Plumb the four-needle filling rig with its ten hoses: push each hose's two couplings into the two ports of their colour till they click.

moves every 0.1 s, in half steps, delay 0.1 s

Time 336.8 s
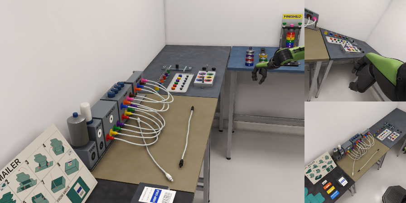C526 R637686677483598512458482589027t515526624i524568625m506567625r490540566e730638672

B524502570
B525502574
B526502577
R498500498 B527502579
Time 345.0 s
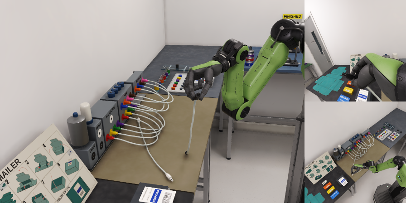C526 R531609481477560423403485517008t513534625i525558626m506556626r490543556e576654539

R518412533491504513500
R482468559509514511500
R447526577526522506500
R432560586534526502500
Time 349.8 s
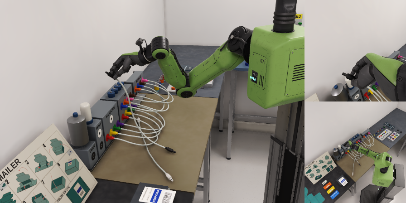C526 R456621555429565472462498593008t513534625i525558626m506557626r490543556e531647582

R473598516463538479500
R473616516470536470500
R477626512480530463500t504521493i497489496m499490495
R484630505487522459500t504524491i497487495m499489494
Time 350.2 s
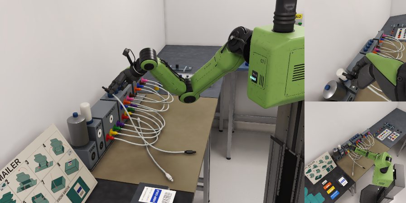C526 R451641559431567474491528596008t513534625i525558626m506557626r490543556e532652576

R494630500489516457500t504526490i497486495m499487494
R506630494491514457500t504527489m499487493
R517628489493512457500
R523620484493510457500
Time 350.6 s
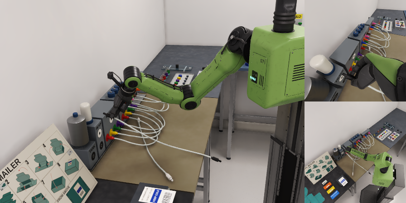C526 R450670559451584476514535592007t513534625i525557626m506556626r490543556e532656568

R525592484494508466500
R521560487498506478500
R512530495499502490500t505524491i496488495m500488494
Rt504520493i497490496m500490495
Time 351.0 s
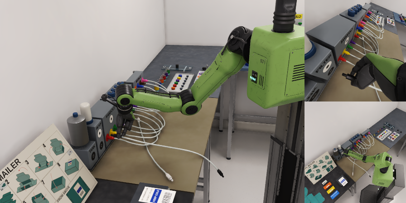C526 R455691556471592474528534590007t513534625i525557626m505556626r490543556e532657561

hold
R500498500500500500500
hold
hold
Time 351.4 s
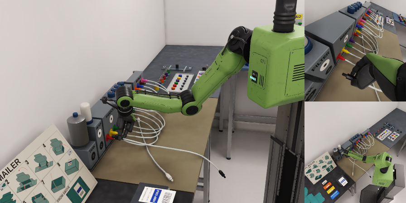C526 R456692556473593474529534590008t513534625i524557626m506556626r490543556e532657561

hold
hold
hold
hold
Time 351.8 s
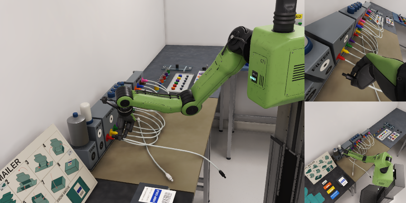C526 R456692556473593474529534590008t513534625i525557626m506556626r490543556e532657561

hold
hold
hold
R496502500
